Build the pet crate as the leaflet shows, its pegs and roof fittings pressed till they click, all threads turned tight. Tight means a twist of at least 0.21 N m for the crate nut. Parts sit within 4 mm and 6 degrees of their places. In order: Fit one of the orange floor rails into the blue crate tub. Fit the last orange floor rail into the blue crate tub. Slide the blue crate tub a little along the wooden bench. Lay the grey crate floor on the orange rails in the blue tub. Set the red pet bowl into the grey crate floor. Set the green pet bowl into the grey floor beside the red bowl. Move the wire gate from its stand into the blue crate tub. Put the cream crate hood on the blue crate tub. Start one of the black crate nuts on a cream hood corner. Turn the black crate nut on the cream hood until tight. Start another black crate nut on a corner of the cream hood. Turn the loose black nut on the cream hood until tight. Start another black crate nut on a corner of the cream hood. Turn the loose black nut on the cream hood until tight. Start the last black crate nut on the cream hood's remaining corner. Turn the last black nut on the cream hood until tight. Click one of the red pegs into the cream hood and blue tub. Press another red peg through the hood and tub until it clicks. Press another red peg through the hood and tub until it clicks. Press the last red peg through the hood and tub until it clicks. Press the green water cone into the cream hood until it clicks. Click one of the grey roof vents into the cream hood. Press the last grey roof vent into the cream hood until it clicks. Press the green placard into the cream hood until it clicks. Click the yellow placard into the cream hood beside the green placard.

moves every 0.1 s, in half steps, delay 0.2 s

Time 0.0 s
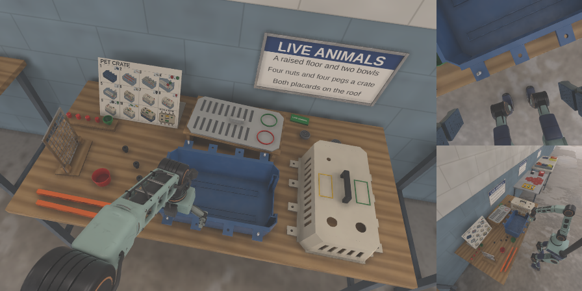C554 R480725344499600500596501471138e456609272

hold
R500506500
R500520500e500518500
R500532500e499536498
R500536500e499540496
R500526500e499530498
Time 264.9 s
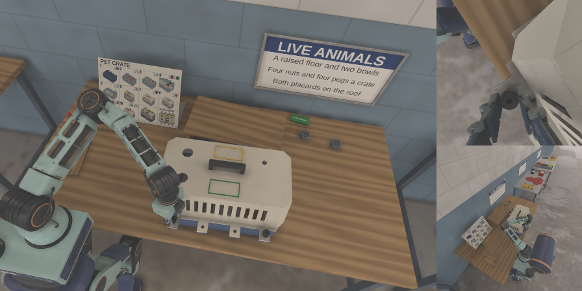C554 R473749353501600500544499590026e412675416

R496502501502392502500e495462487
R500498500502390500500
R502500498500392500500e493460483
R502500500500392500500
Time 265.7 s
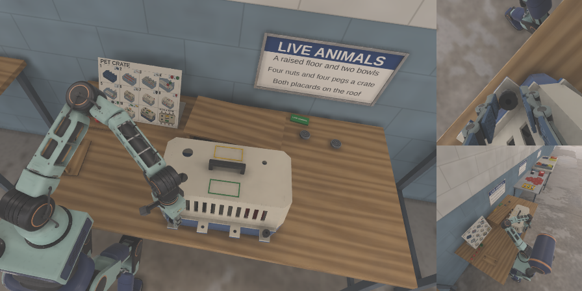C554 R473750353500600501414499551036e409658409

R500498500502392500500e492458471
R500498498502392500500
R502500500500392500500e494458467
R500500500500392500500
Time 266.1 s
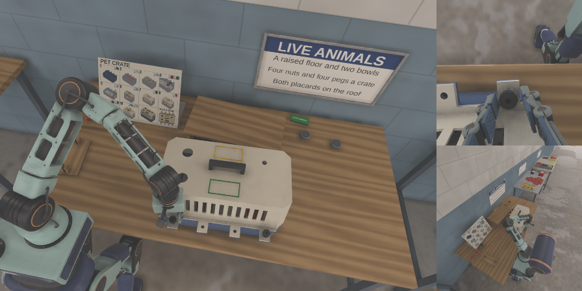C554 R472749353499600501404500472036e408649402

R500500500502392498500e493458461
R500498498502392498500
R500498500500392500500
R502500500500394500500e498466456
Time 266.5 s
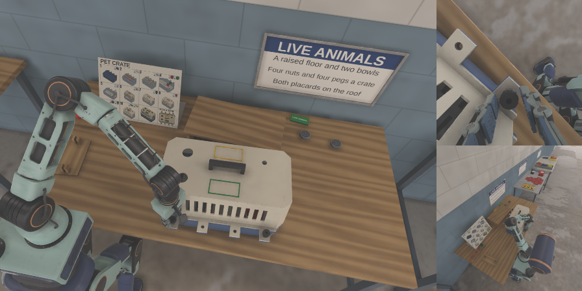C554 R472749353500600501457501410036e406639393

R502500500500392500500
R500500500500390500500e497470454
R500500500502392500500
R500500500502394500500e498474456
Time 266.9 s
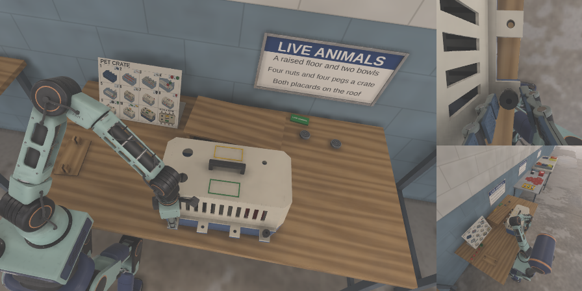C554 R473749353499600501538501407036e406632383

R500498500500392498500
R500500500500392498500
R500500498500392500500e501484463
R500500498500400500481
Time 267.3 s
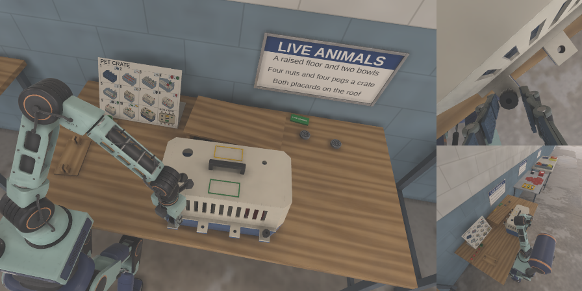C554 R472749353500600501593500464036e405627373

R500500502500442500500
R500500500500496500500
R500500500500550500500
R500500500500590500500e500512533
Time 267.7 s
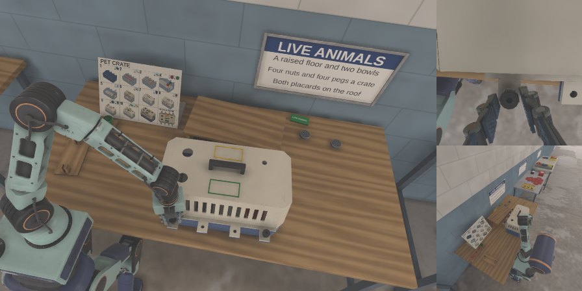C554 R473749353500600500598500519027e406625369

R500500500500606500500
R500500500500608500500
R500500500500608500500e501524549
R500500500498608502500
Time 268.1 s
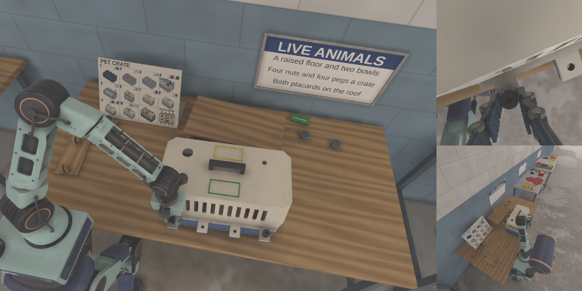C554 R472749353500600501589500455026e405628376

R500500500498608502500
R500500500500606500500e503532548
R500500500500608500500
R500500500498608500500
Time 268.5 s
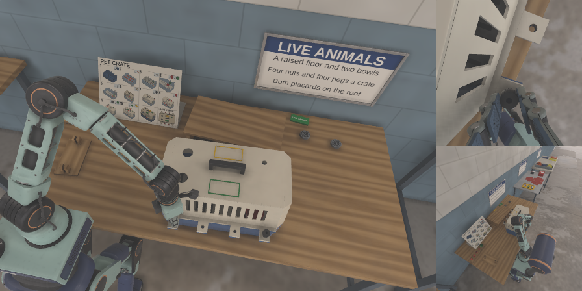C554 R472749353500600501527501404026e406634387

R500500500498608502500e505542546
R500500500498608502500
R500500500498608500500e507546546
R498500500498606500500
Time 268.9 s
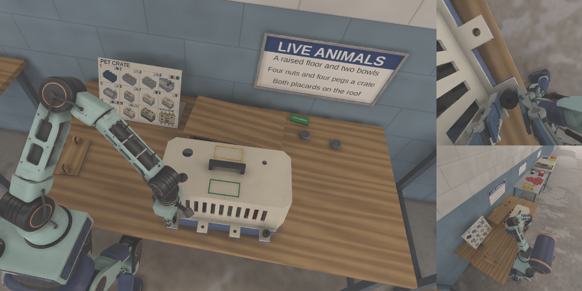C554 R473749353500600501448501415026e407643397

R498500500498606502500e507548539
R498500498498606502500
R498500500498608502500
R498500498498608502500e510548531
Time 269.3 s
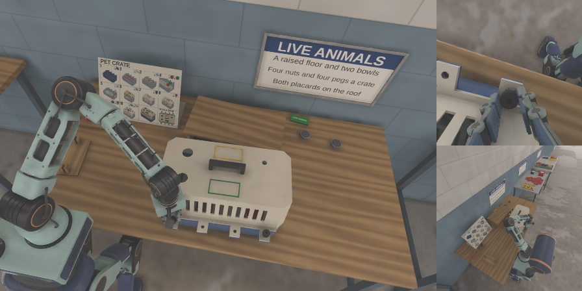C554 R473749353501600501402501480026e408652405

R498500500499606504500
R498502500499606504500
R496502499498608502500e510546520
R496502501500608502500
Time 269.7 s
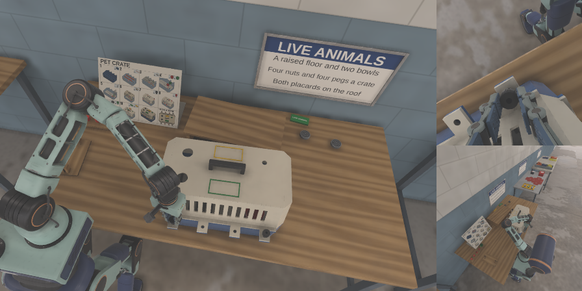C554 R473749353501600501418500557026e410662411

R496502501500608502500e511542514
R496502501501606504500
R496502501501608504500e512540512
R496502501500600502500
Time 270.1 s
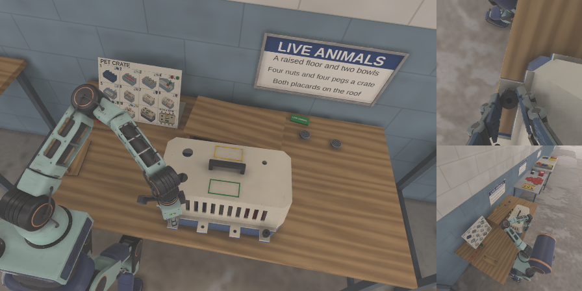C554 R473749353501600500486500599026e411671415

R494502501500562502500
R494502501500522502500
hold
hold
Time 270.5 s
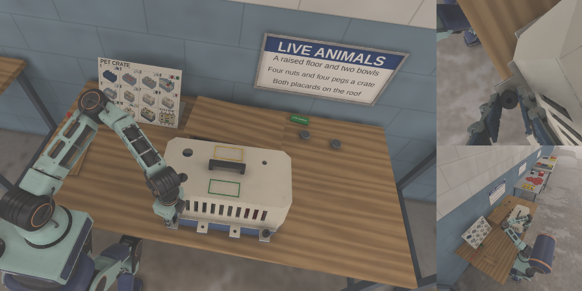C554 R473750352501600501543499590026e413675416

R496502503500454502510e497488496
R496502501500408502500
R496502501500390502500e492464489
R500498500502390500500
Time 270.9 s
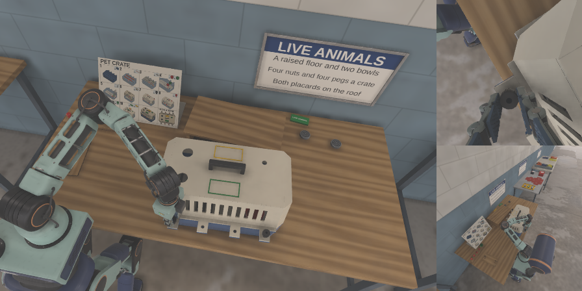C554 R473750353500600501522499598030e412672415

R500500500502392500500e493462485
R500500500500392500500
R500500500500392500500e491462483
R500498500502392498500
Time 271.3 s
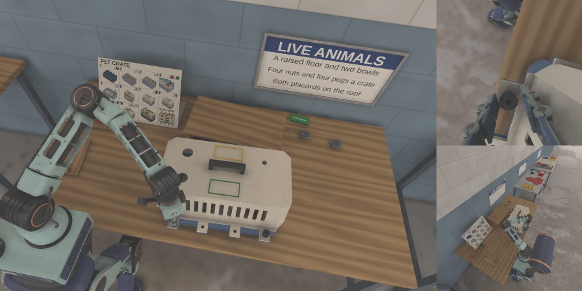C554 R472750353499600501442499581036e410664412

R500500498502392500500e492458477
R500500500500392500500
R502500500500394500500e493458473
R500498500502392500500e494458471
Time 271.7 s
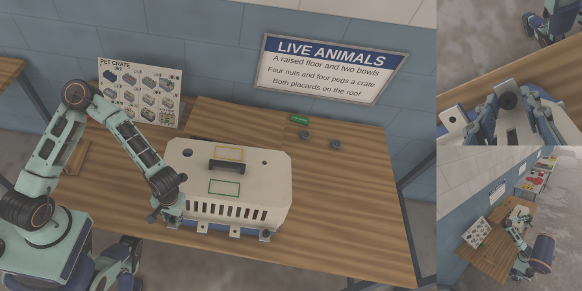C554 R472750353499600501401499512036e408654406

R500500500502390500500
R500500500502392500500
R500498500500394498500e493460463
R502498500500392498500
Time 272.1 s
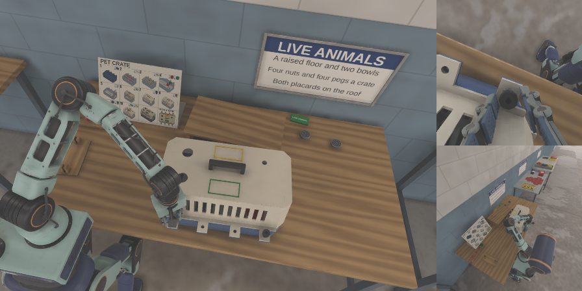C554 R472750353499600501424500435036e407644398

R500500500500392500500e496464458
R500500498502392500500
R500500500502392500500e497466454
R500498500500392500500
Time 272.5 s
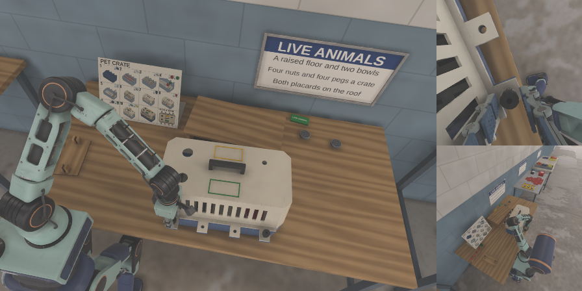C554 R473750353499600501497501400036e406636389

R500500500500390500500
R502500500500392498500e498474456
R502500500500392498500
R500500500500392500500
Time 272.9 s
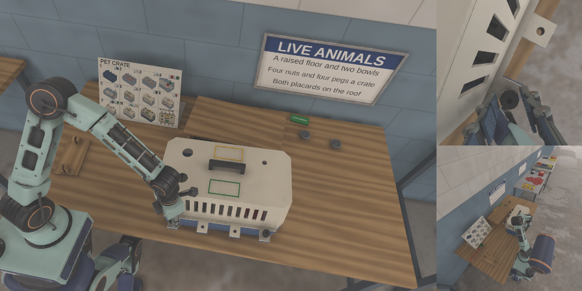C554 R473750353499600501571501430036e406629379

R500498498502394500500e501484461
R500498500502402500481
R498500500500442500500
R500500500500496500500
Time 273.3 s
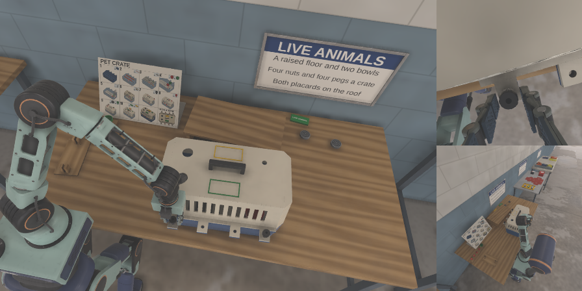C554 R473750353500600501600500504036e406625370

R500502500500550500500
R500502500498590500500
R500502500498606500500e500518545
R500502500500608500500
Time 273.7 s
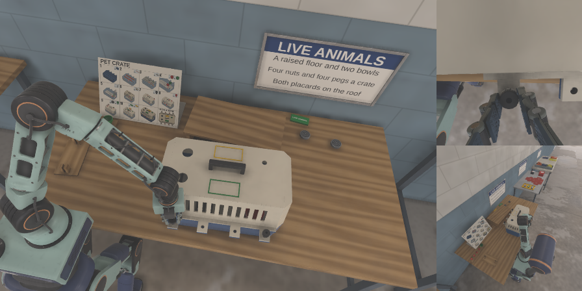C554 R472750353500600501600500494026e406626372

R500502500500608500500
R500502500500610502500e502530551
R500502500500610502500
R500502500498608502500
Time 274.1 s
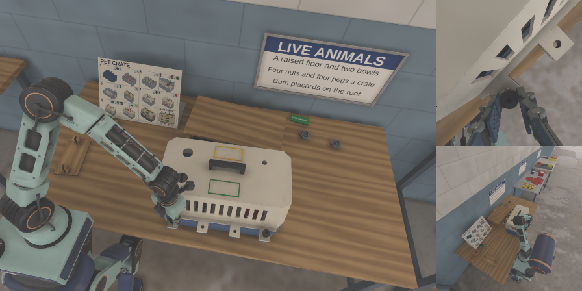C554 R472750353500600501564501423026e405631382

R500502500498606502500e506538552
R500502500498606500500
R500502500498608500500e505542550
R500502500498608502500
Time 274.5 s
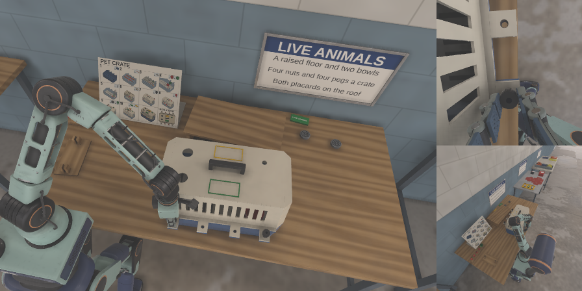C554 R472750353500600501487501401026e406639393

R500502500498606502500e507548546
R500502500498606502500
R498502500498608502500
R498502498498608502500e509550539
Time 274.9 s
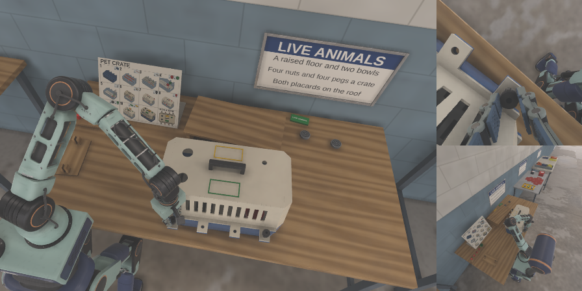C554 R473750353500600501419501442026e407648402

R498502498498608502500
R498502498497606505500
R498502498499608504500e511550526
R496502499499608504500
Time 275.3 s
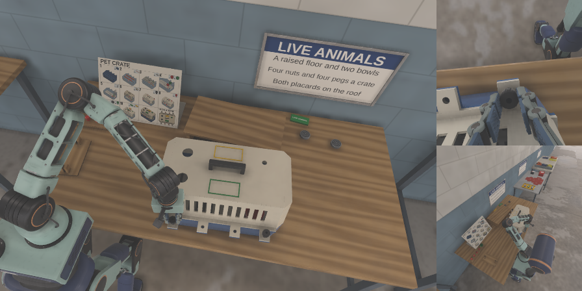C554 R473750353501600501402501520026e409657409

R496502499499608504500
R496502501498606502500e511542516
R496502501500608502500
R496502501500608502500e511542514
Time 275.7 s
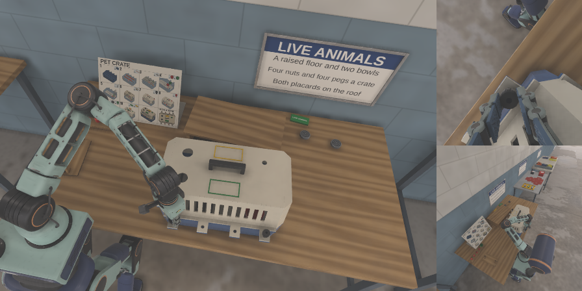C554 R473750353501600500448500585026e411667413

R496502501500608502500
R494502501500600502500e510536508
R494502501500562502500
hold
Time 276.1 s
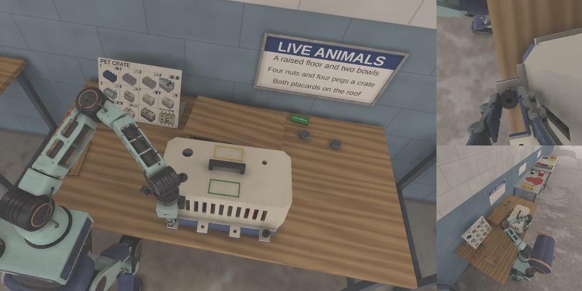C554 R473750352501600500526499596026e412675416

hold
hold
R496502501500456502510
R496502501500412502500e496472491
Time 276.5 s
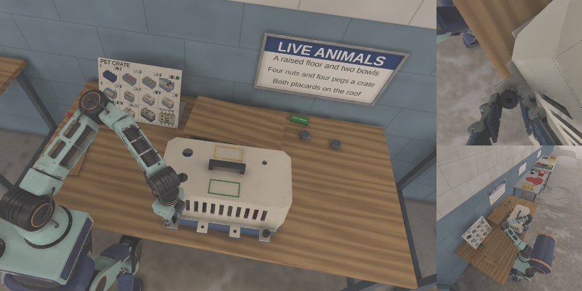C554 R473750352501600500543499590026e412676417

R498502500502396502500
R500500500502396502500e494464489
R500498500500396500500
R500500500500398498500e491464485
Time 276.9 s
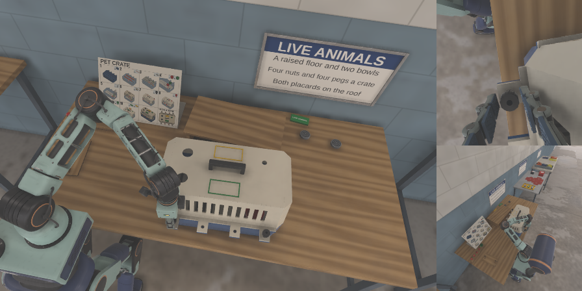C554 R473750353500600501483499599036e412669414

R500500500502398500500
R500500500502396500500e493462483
R500498500500398500500
R500500500500396498500
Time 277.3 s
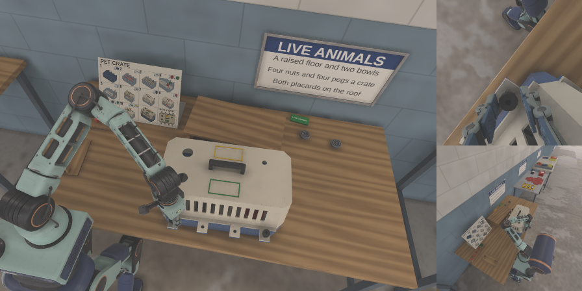C554 R473750353499600501418499558036e410661410

R500500500502398500500e493460475
R500500500502398500500
R502500500500396500500e492460471
R500498500500398500500
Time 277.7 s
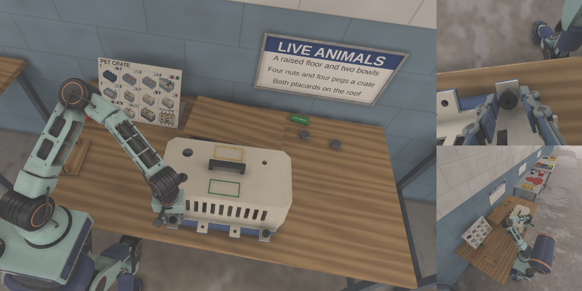C554 R472750353499600501401500483036e408651404

R500498500502398500500e494460467
R500500498502398498500
R500500500500398498500
R500500500500398500500e497466462
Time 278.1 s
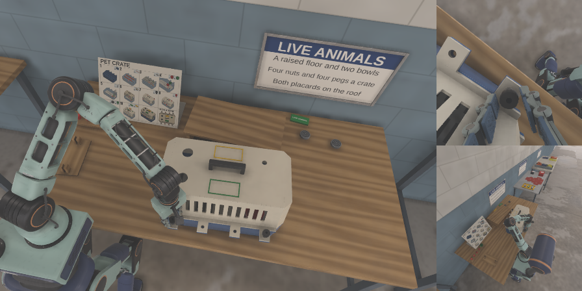C554 R472750353499600501443500418036e407642397

R502500500500398500500
R502500500500398500500
R500498500500398500500e498470456
R500498500502398500500
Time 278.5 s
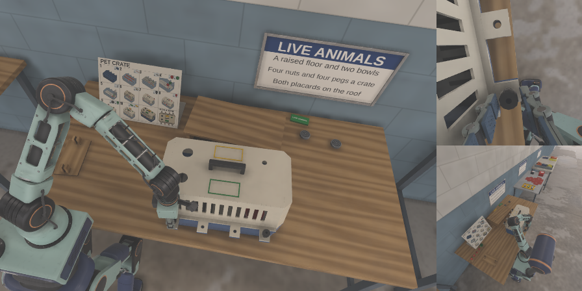C554 R473750353500600501518501402036e406634387

R500500500502398500500e498474458
R500500498500398500500
R500500500500396500500
R502500500502398498500e499482462
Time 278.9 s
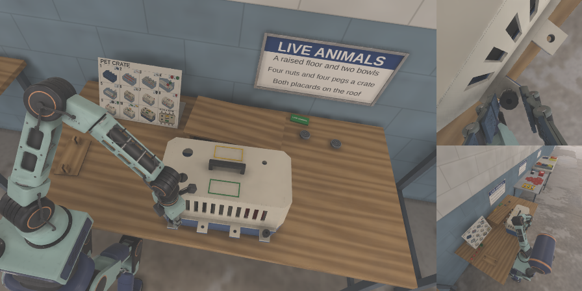C554 R472750353499600501582501443036e406629377

R500500500502398498500
R498500500500406500481
R500498500500448500500
R500500500500496500500
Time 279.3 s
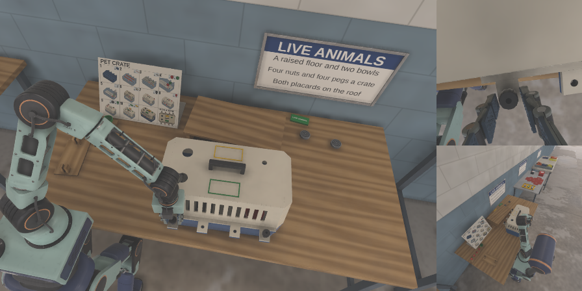C554 R472750353500600501599500517036e406625369

R500500500500550500500
R500500500500588500500e499514535
R500500500498604500500
R500500502498606502500
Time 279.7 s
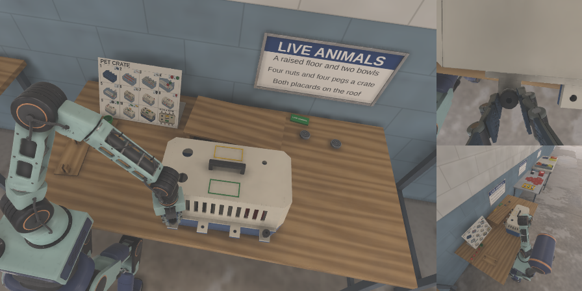C554 R473750353500600501600500506026e406626372

R500500500500606502500e503522546
R500500500500606502500
R500500502498606502500
R500500502498608502500e503534550
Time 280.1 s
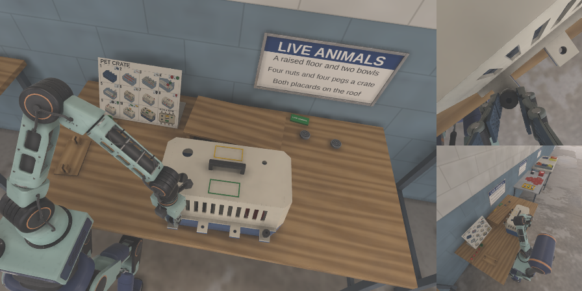C554 R472750353500600501573501432026e406631381

R500500500500606502500
R500500500500606500500e505538548
R500500500500606500500
R500502500498606500500
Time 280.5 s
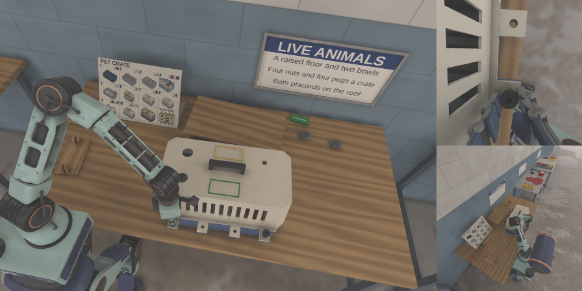C554 R472750353500600501500501400026e406638392

R500502500498606502500e508544543
R500502500498608502500
R500502500498608500500e507546539
R498502498498606500500
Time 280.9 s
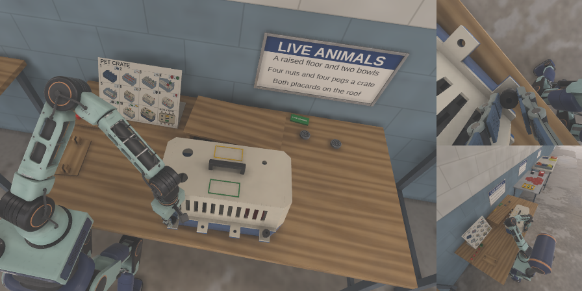C554 R473750353500600501428501431026e408647401

R498502498498604502500e506548533
R498502498498606502500
R498502498498606502500
R498502498498606502500e509546527
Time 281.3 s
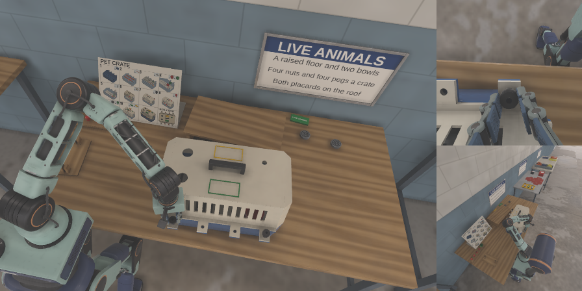C554 R473750353501600501400501505026e409657408

R496502499499606504500
R496502499499606504500e512546520
R496502501499606504500
R496502501499606504500e509540515
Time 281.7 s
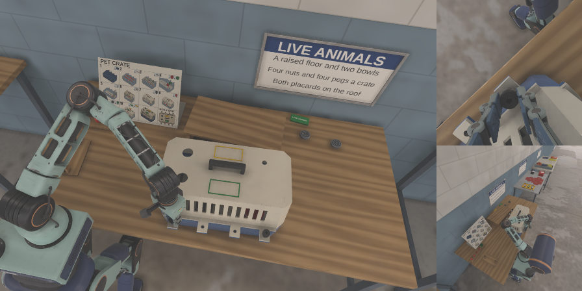C554 R473750353501600501435500576026e410666413

R496502501501608504500
R496502501500602502500e508536511
R496502501500570502500
R498502500500534500500
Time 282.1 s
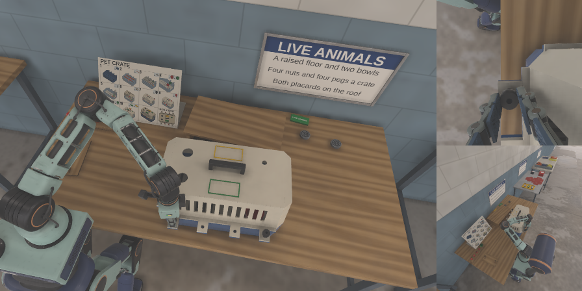C554 R473750352500600501508499600026e412674416

R500502500500514500500
hold
hold
R500502500500504500510
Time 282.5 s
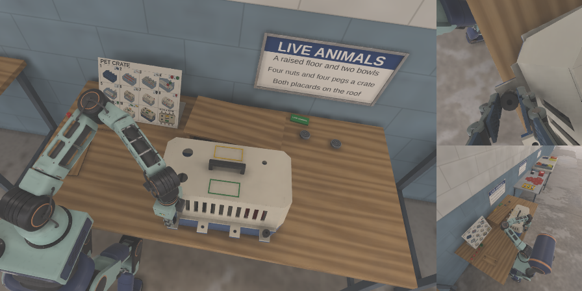C554 R473750353500600501531499595027e412675416

hold
hold
hold
hold
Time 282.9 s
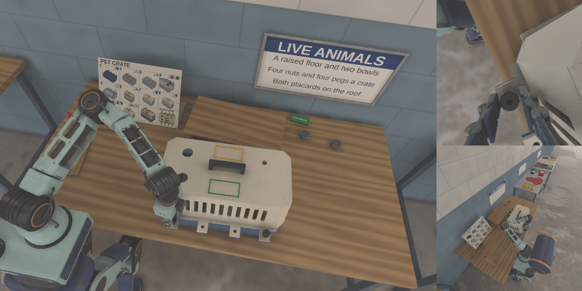C554 R473750353500600501532499595037e412675416

hold
R500474500
R498446500500496500500
R488424500500484500500e482462493
R474414501500470500500e470454493
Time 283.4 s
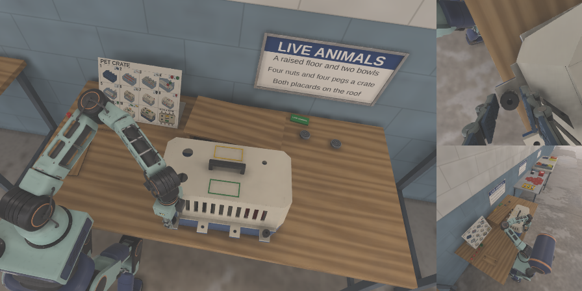C554 R473746353500600501532499595037e411672416

R447424502500464502500e449450500
R423444504500462502500e430460509
R410482511500464500500
R412518519500464500500
